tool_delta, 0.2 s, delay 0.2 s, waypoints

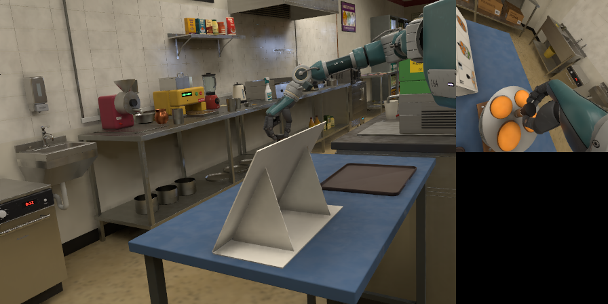R 161 243 1434, 1 100 2, -99 2 -14, 26, tips 16 25 125, 24 67 126, 6 66 125, -10 43 56, -22 42 51. Base. Camera 440, -2 20 98, 100 9 0

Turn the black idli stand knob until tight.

R500500501499499418507t500496500i500504500m500504500r500499500l501499501 B500500500
